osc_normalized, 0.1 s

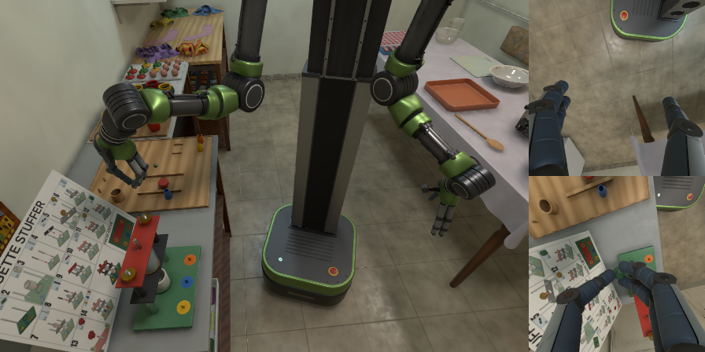R 468 -482 268, 0 1 -100, -14 99 1, 3, tips 0 -11 145, 12 11 146, -12 8 146. L 171 390 24, 0 0 -100, -100 0 0, 126, tips 0 75 145, 12 -74 147, -12 -74 147. Base. Camera 896 3 809, -68 -19 -70, -26 97 -2

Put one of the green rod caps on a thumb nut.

[0.106, 0.089, 0.045, 0.009, 0.003, 0.060, 1.00, 0.000, 0.000, 0.000, 0.000, 0.000, 0.000, 0.000, 0.000, 0.000, 0.000, 0.000, 0.000, 0.000, 0.000, 0.000, -1.00, 0.000, 0.000, 0.000, 0.000, 0.000, 0.000, 0.000, 0.000, 0.000, 0.000, 0.000, 0.000]
